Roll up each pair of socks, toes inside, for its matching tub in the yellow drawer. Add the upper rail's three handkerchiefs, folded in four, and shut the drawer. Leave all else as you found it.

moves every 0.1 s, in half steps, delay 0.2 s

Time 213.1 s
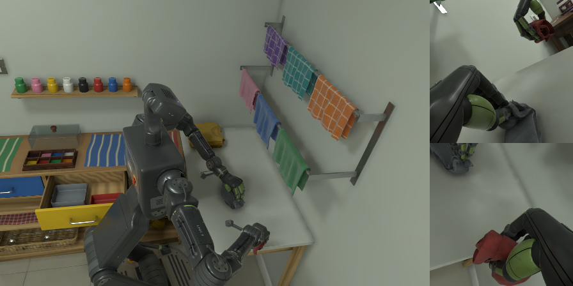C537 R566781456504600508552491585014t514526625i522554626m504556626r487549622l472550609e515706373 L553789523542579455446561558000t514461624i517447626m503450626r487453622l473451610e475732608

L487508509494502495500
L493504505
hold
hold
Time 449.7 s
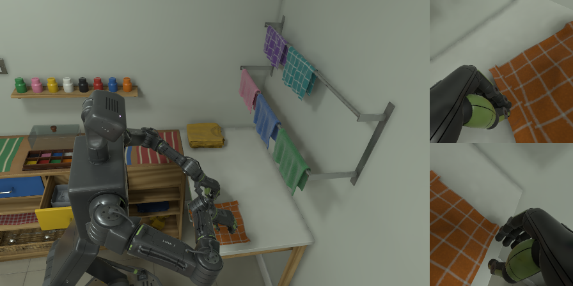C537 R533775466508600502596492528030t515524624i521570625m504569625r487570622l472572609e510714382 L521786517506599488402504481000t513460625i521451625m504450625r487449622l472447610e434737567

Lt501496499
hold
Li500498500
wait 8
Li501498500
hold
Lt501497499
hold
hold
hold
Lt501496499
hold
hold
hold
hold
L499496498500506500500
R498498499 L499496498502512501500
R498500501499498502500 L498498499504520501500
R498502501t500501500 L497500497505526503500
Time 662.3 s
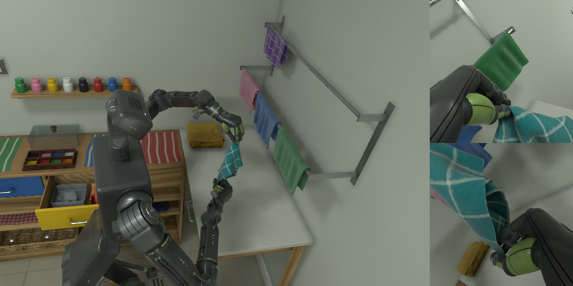C537 R524747510465509593594500535002t516536624i521554626m504552626r488553622l472555610e509749382 L538692515539590480420544542000t515458625i521447626m504449626r488453622l472451609e449691582

Rt500506500i500494499m500496500
Rt500507499
Rt501507498i500496499m500497498
Rt502515495i499492497m501494497
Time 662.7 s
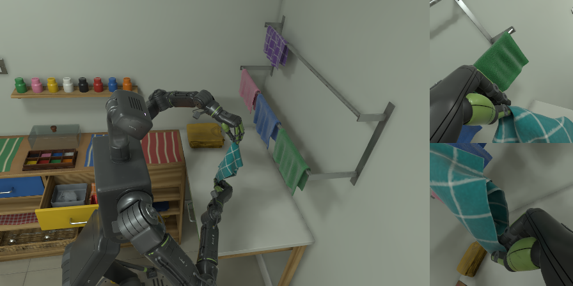C537 R524747510465509593594500535000t515538626i521551626m504549627r488548621l473550610e509749382 L538692515539590480420544542000t515458625i521447626m504449626r488453622l472451609e449691582

Rt503523491i498487495m501492496
Rt503526489i498487494
Rm501492496
hold
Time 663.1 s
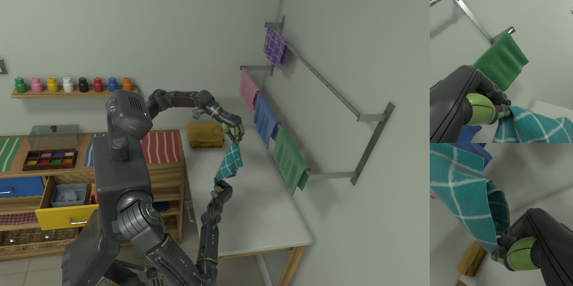C537 R524747510465509593594500535000t515539625i521549625m504548626r488547621l473549610e509749382 L538692515539590480420544542000t515458625i521447626m504449626r488453622l472451609e449691582

hold
hold
hold
hold
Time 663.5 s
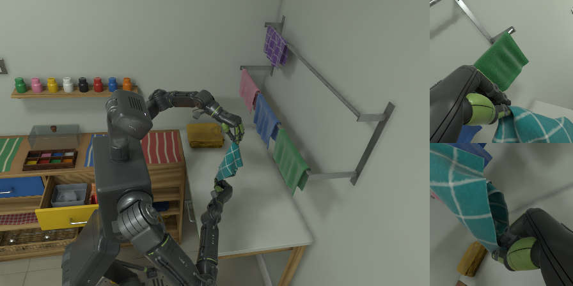C537 R524747510465509593594500535000t515541625i521551626m505549626r488547621l473549610e509749382 L538692515539590480420544542000t515458625i521447626m504449626r488453622l472451609e449691582

hold
hold
hold
hold
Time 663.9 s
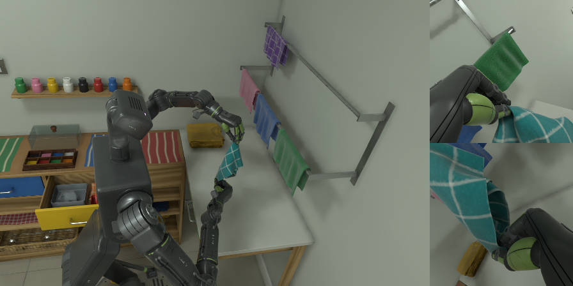C537 R524747510465509593594500535000t515541625i521551626m505549626r488547621l473549610e509749382 L538692515539590480420544542000t515458625i521447626m504449626r488453622l472451609e449691582

hold
hold
hold
hold
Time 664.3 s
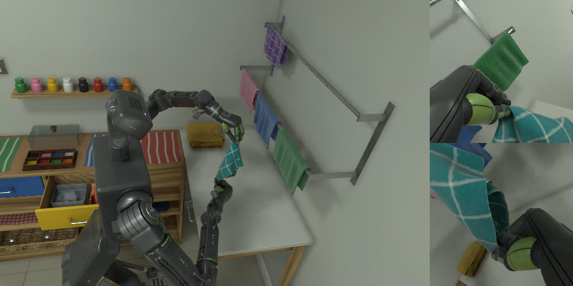C537 R524747510465509593594500535000t515541625i521551626m505549626r488547621l473549610e509749382 L538692515539590480420544542000t515458625i521447626m504449626r488453622l472451609e449691582

R499490491494502498500 L496500505
R502482484489504494500 L493502514499498497500
R507472475483506490500 L489506524498498495500
R506466470478506486500 L489508530
R506464470476506485500e547422481 L489510530499498496500
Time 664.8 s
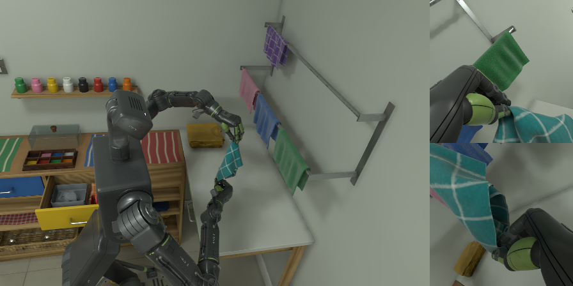C537 R525745509467513593594499534000t515541625i521551626m505549626r488547621l473549610e512745381 L537693517539590479420544541000t515458625i521447626m504449626r488453622l472451609e447692583

R506464472476506485500e543422486 L492512529498498495500
R507462475476506485500 L491514524
R507462475476506485500 L491514520499498497500
R506460477476506485500 L491514518499498496500
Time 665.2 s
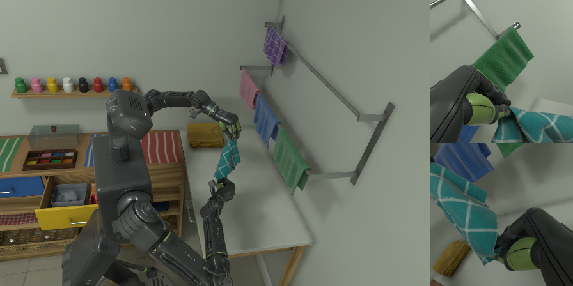C537 R527739503474533591595495530000t515541625i521551626m505549626r488547621l473549610e521730376 L535695523543588479421548539000t515458625i521447626m504449626r488453622l472451609e440694585

R506460477476506485500 L493514519
R505460480476506485500 L491516518499500497500
R507460481476506485500e521434512 L492516516499498497500
R506460483474506484500 L493518514499498497500
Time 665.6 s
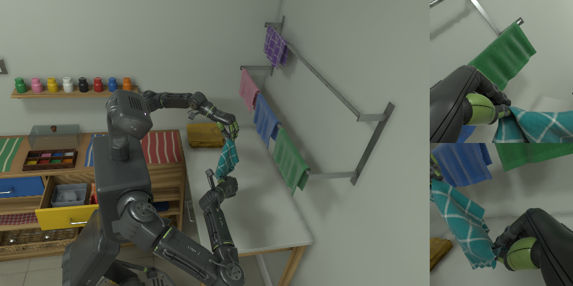C537 R529732497483551584596489526000t515541625i521551626m505548626r488547621l473549610e527716376 L534699528545587478422550538000t515458625i521447626m504449626r488453622l472451609e434696586

R508460484474506482500 L494518511499500497500
R505458487476506483500 L495520509499500497500
R504458489476508485500 L494522506499498497500
R505458491476508485500 L495524502499498497500
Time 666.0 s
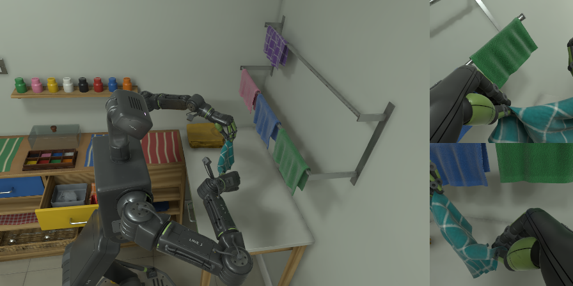C537 R531724493494568573595482525000t515542625i521551626m505548626r488547621l473549610e531703379 L533703532547586478423552537000t515458625i521447626m504449626r488453622l472451609e429698587

R507458492476506485500e508442532 L496522499499500496500
R506458494476506485500e506438532 L497524497499500496500
R505458493476506485500e502442535 L498526495
R506458494476506485500e499442533 L498528493
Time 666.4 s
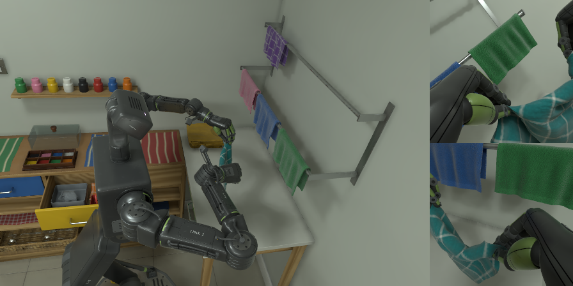C537 R533716491506580559594476524000t515542624i521551626m505548626r488547621l473549610e534690385 L533708533549584477424554536000t515458625i521447626m504449626r488453622l472451609e426700587

R508458496476508483500e499444533 L497530490499498497500
R505458498476508483500 L498532489
R505460498476506485500 L498532487499500497500
R507460498476506485500 L501532485
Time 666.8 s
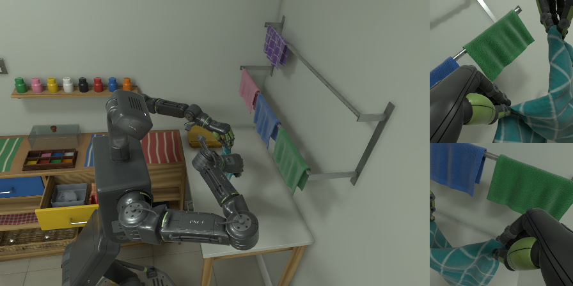C537 R536707490518588543592469524000t515542624i521552626m505548626r488547621l473549610e534678392 L532715532550583477424555535000t515458625i521447626m504449626r488453622l472451609e425702587

R509460499476508485500 L502534484
R508464501478508486500 L500534481501500498500
R506468500481506487500 L500530483499498497500
R503474499484504490500 L499522485
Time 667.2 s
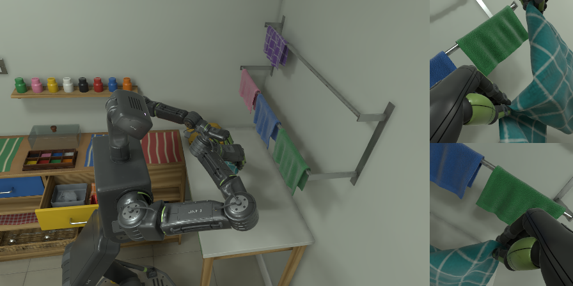C537 R538699489531592525589463526000t515542624i521552626m505548626r488547621l473549610e532667400 L533723530551583476425556535000t515458625i521447626m504449626r488453622l472451609e425705587

R503480499489502494500 L500514487
R501490498495502496500 L499506491
R499496497
hold
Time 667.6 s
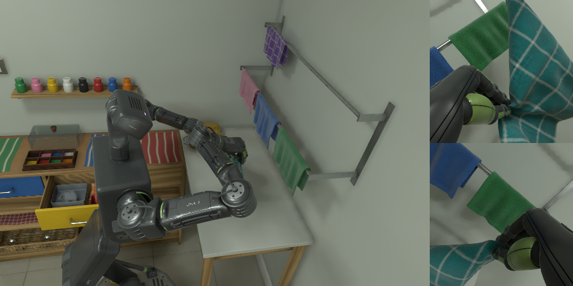C537 R540694490538592513588460527000t515543624i521552626m505548626r488547621l473549610e530661405 L533728527552582476425557533000t515458625i521447626m504449626r488453622l472451609e426708586

hold
hold
hold
hold
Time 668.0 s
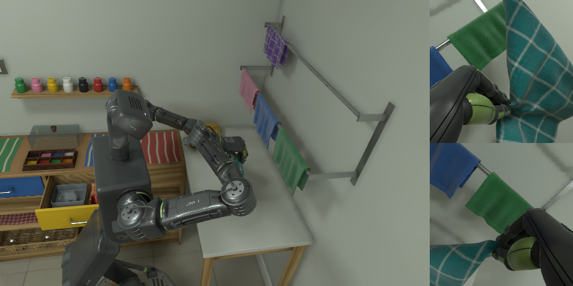C537 R540694490539591512587460527000t515543624i521552626m505548626r488547621l473549610e530661406 L533729527552582476425557533000t515458625i521447626m504449626r488453622l472451609e426709586

hold
hold
hold
hold
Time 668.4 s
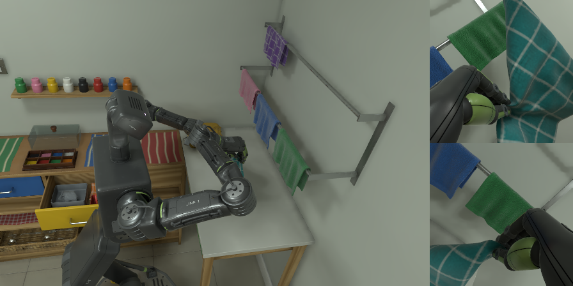C537 R540694490539591512587460527000t515543624i521552626m505548626r488547621l473549610e530661406 L533729527552582476425557533000t515458625i521447626m504449626r488453622l472451609e426709586

hold
L499498496
hold
hold
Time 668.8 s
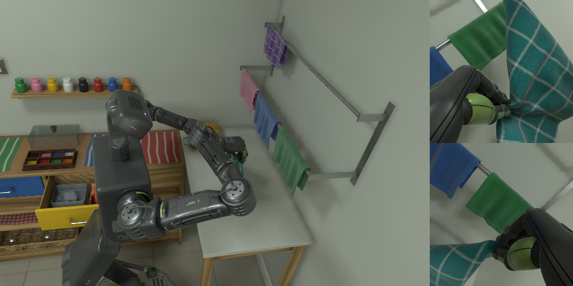C537 R540694490539591512587460527000t515543624i521552626m505548626r488547621l473549610e530661406 L533729527552582476425557533000t515458625i521447626m504449626r488453622l472451609e426709586

hold
hold
hold
hold
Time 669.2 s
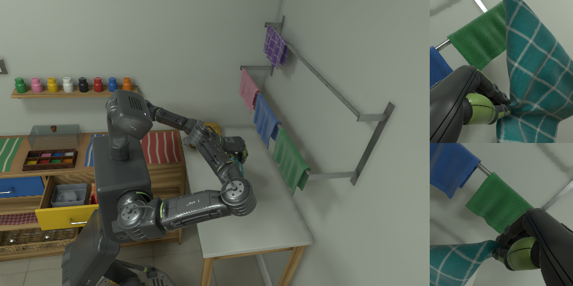C537 R540694490539591512587460527000t515543624i521552626m505548626r488547621l473549610e530661406 L533729527552582476425557533000t515458625i521447626m504449626r488453622l472451609e426709586

hold
hold
hold
hold
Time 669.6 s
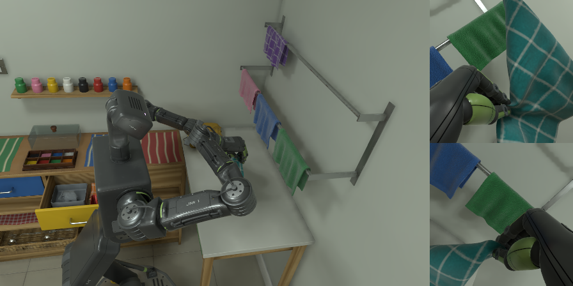C537 R540694490539591512587460527000t515543624i521552626m505548626r488547621l473549610e530661406 L533729527552582476425557533000t515458625i521447626m504449626r488453622l472451609e426709586

hold
hold
Lt502479491i499513495m500506497r500499500l500499500
Lt501490495i500506497m500501498r500495500l500496500
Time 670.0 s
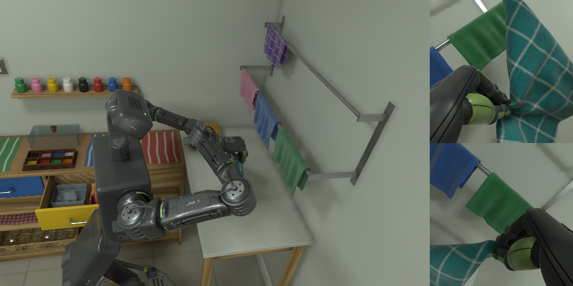C537 R540694490539591512587460527000t515543624i521552626m505548626r488547621l473549610e530661406 L533729527552582476425557533000t515458625i521447626m504449626r488453622l472451609e426709586

Lt500501498i500496500m500496499r500492500l500494500
Lt500503499m500495500r500492500l501494500
Lt500504499i499497499m500495500l500495500
Lt500504500r500497500l500496500
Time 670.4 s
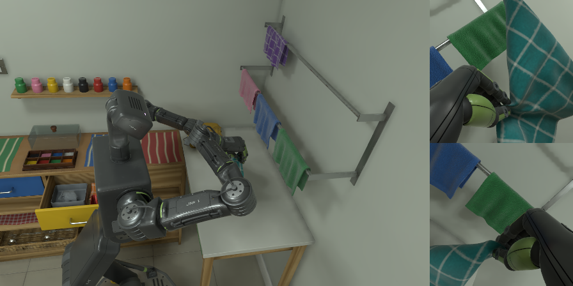C537 R540694490539591512587460527000t515543624i521552626m505548626r488547621l473549610e530661406 L533729527552582476425557533000t515459625i522446626m504448625r488449622l472447609e426709586

Lt500504500i500497499m500497500r500497500l500495500
L499496497t500504500m500497500r500496500l500495500
Lt500504500i500496500m500496500r500495500l500495500
L496496499i500497500
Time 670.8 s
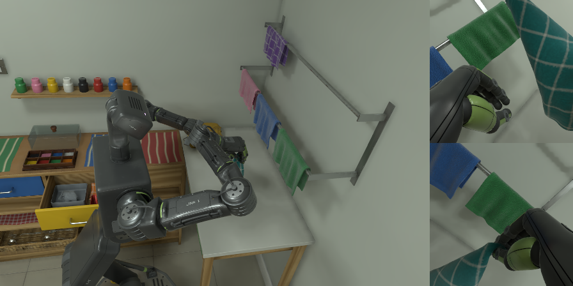C537 R540694490539591512587460527000t515543624i521552626m505548626r488547621l473549610e530661406 L533729527552582476425557533006t515463624i521443625m504443625r488443622l472441609e426709586

L496496499t500505501i500495501m500495501r500495500l500496500
L496494499t500503501r500497500
L495490502t501505500i500495500m500495500r500495500l500495500
L492488506t501501500i500499500m500499500r500499500l500499500
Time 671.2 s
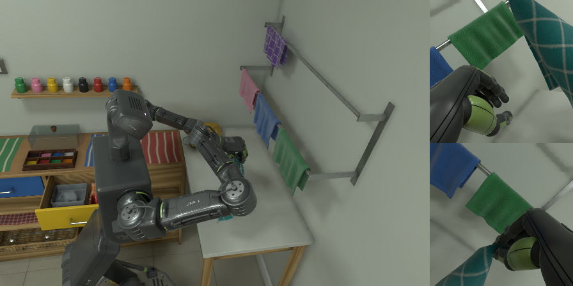C537 R540694490539591512587460527000t515543624i521552626m505548626r488547621l473549610e530661406 L533728527552582476425557533015t514468624i521438625m504438625r488437622l472436609e425708586

L490490511497500501500t500505500i500495500m500495500r500496500l500495500
L488496517492500506500t500502500i500498500m500498500r500498500l500498500
L490502522484500509500t500504500i500496500m500496500r500496500l500496500
L493506519476500513500i500498500e489484502
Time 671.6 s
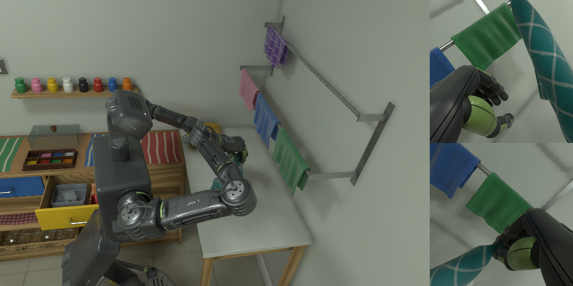C537 R540694490539591512587460527000t515543624i521552626m505548626r488547621l473549610e530661406 L532727529552582476425557533023t515472624i521434626m504434626r488434622l472432609e423706586

L497508516474500514500
L498508512473498516500
L497512509473498516500t500501500
L497510508471500515500
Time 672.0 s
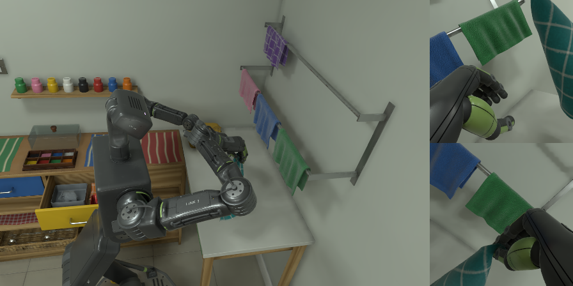C537 R540693490539591512587460527000t515543624i521552626m505548626r488547621l473549610e530661406 L530728533545581463420555524030t515475624i521431626m504430626r487430622l472428609e420703587

L498512506471500515500
L499512504473498516500t500501500i500499500m500499500r500499500l500499500
L499514502474498518500
L497516501474498518500
